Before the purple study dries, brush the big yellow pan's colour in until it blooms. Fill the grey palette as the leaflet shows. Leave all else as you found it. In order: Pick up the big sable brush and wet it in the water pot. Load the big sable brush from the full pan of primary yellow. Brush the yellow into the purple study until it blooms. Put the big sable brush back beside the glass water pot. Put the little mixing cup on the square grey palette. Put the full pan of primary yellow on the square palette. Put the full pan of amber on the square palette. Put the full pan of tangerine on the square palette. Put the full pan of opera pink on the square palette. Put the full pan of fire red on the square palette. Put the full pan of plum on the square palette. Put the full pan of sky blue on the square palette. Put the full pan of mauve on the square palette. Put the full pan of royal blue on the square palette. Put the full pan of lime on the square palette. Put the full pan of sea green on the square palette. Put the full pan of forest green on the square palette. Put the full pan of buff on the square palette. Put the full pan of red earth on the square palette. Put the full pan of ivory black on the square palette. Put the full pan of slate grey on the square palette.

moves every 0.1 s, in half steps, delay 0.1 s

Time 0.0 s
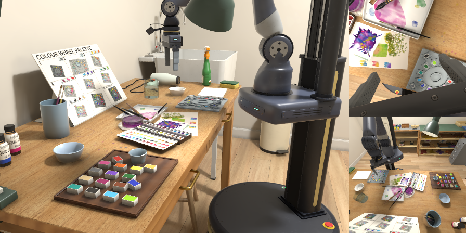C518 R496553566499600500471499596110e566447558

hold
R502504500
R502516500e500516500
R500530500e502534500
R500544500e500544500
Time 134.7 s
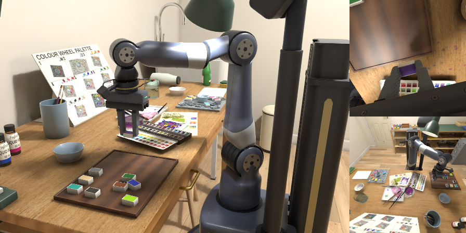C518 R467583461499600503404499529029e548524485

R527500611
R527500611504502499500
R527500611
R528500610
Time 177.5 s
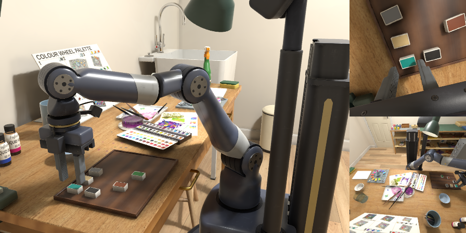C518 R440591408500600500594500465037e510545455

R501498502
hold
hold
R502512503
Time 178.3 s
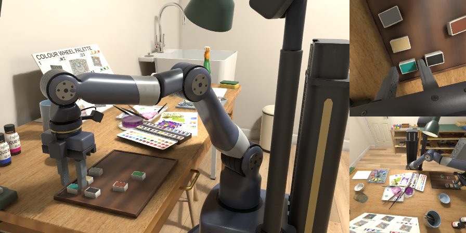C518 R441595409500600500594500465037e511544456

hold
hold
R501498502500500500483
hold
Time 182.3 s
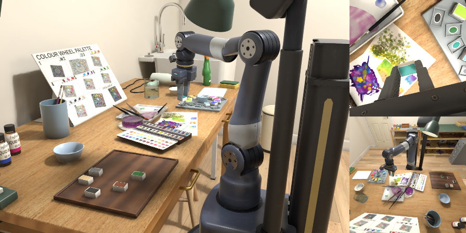C518 R510583558494599512559494581029e562524482

R563516583503478498500
R554524570504476499500
R542532556504476499500
R524532534503480498500
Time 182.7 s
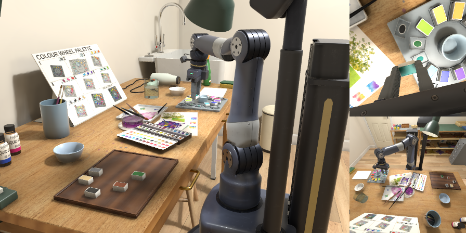C518 R524586575493599513545492589029e557524489

R509526516502486499500
R502514506
R501504502500498500500
hold
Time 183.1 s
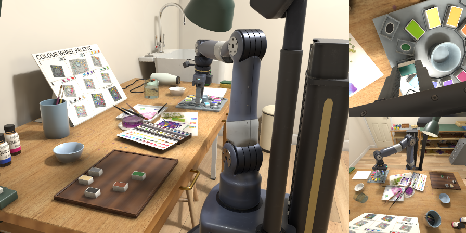C518 R527592580492599513535490593029e556524492

hold
hold
hold
R497500500
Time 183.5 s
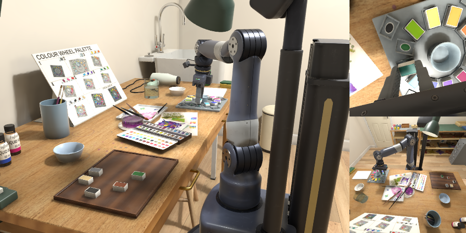C518 R527592580492599513534490593029e556524492

hold
R499500498
hold
hold
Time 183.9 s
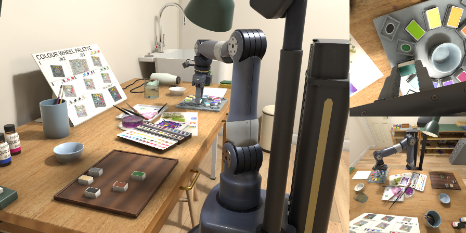C518 R527592580492599513534490593029e556524492

R500500500
R500504500501500502500
R503510500
R503512500501498502500
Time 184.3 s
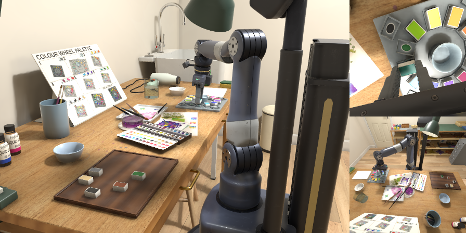C518 R527592580492599513534490593029e556524492

R500510500
R500508497
R504504495499500498500
R504502495495500496500
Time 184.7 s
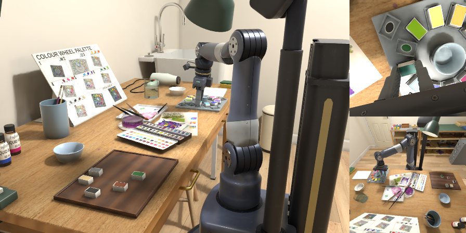C518 R527595580491599514534490594029e556524492

R500502497487500492500
R500506500484500487500
R500508503485500489500
R500508503490500493500
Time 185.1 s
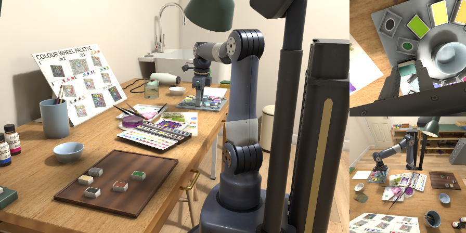C518 R527595579497600506533495594029e555524496

hold
hold
R500500500500500500510
R500500500500500500508
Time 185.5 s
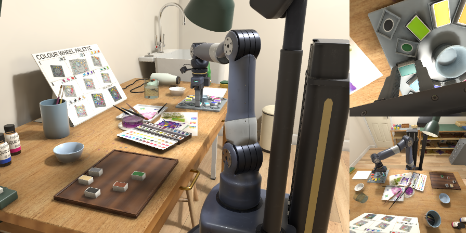C518 R527596579500600502533498594029e554524499

hold
hold
R500496500
R499478498500496500500
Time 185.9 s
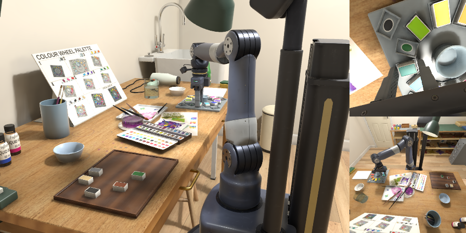C518 R527596579500600502533498594037e554524499

R494458492500488500500
R478450472500476500500
R459452448500468500500
R446464430500470500500
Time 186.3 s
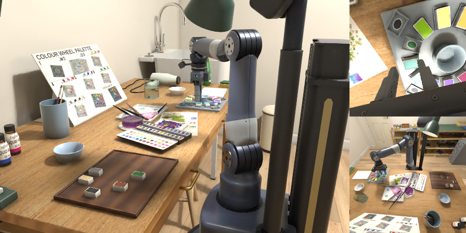C518 R525589577500600502524498597037e554524497

R438476419500474500500
R436488416497476500500
R434494417497480500500
R433498415498478501500
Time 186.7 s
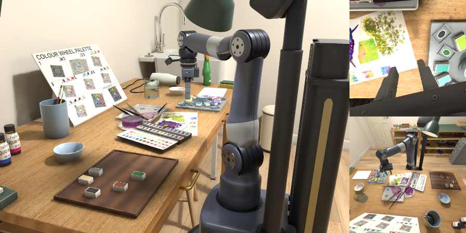C518 R512583560500600502503498600037e558524488

R433500412498476501500
R435502411498474501500
R438502409498472501500
R443500408498472501500
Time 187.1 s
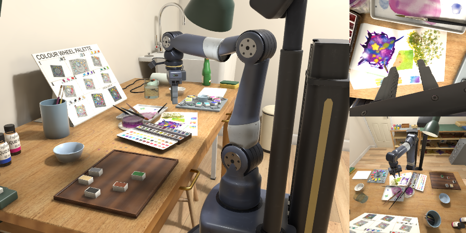C518 R498583541500600502485499599037e562524485

R446500406500474500500
R452500401500474500500
R458500400497472500500
R463502399497472500500
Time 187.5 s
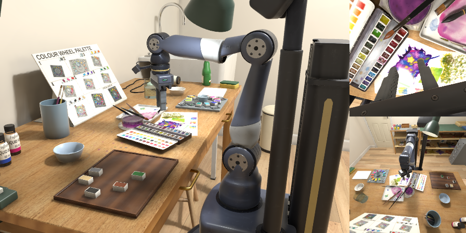C518 R486583520500600502466498594037e564524486

R467502398498474501500
R473500396498474501500
R478500396497472500500
R483502392497472500500
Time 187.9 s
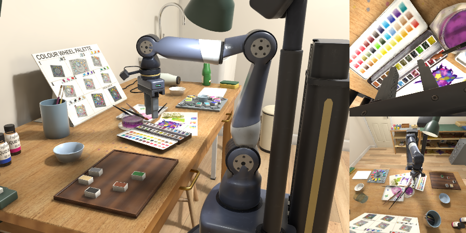C518 R480583497500600502447498585037e564524488

R487502392498474501500
R493500393498476501500
R494500391497474500500
R497500392497474500500
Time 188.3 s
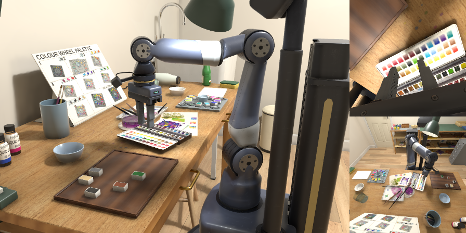C518 R477583474499600501431499572037e560524489

R497500392497476500500
R499502391497478500500
R498506389499480498500
R498510389500478500500
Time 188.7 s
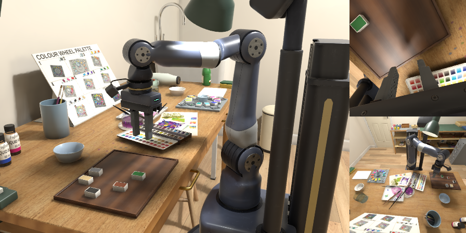C518 R477583450500600501419499558037e553524486

R498516396498476501500
R499526412497474500500
R498532435497474500500
R498528462497478500500
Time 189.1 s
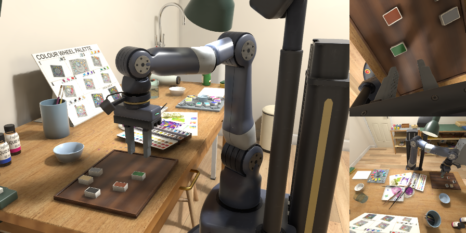C518 R477586428500600501410499543037e544525479

R500520486497484500500
R500512497
R500504500500498500500
hold
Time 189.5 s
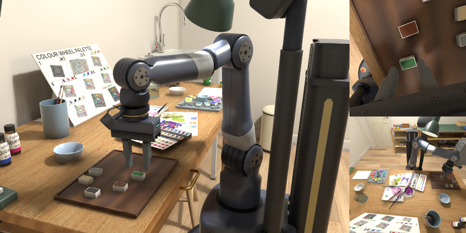C518 R477591423500600500405500532037e542526476

hold
hold
hold
hold
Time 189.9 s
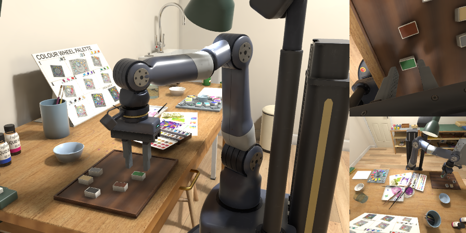C518 R476591423500600500405500531037e542526476

R502498503
hold
hold
hold
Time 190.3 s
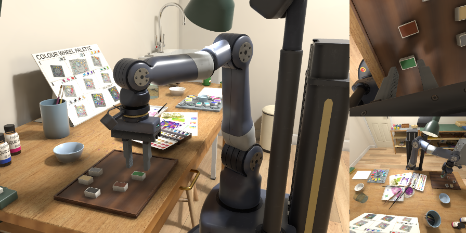C518 R477591423500600500405500531037e542526476

R501514502
R501526502500498500500
R501528502
R501522502
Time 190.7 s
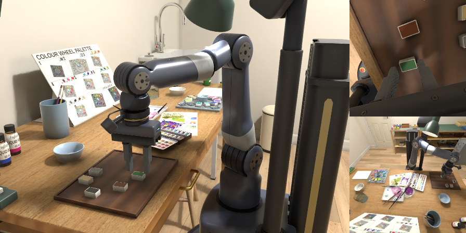C518 R477594423500600500405500531037e542526476

hold
hold
hold
R500500503500500500483
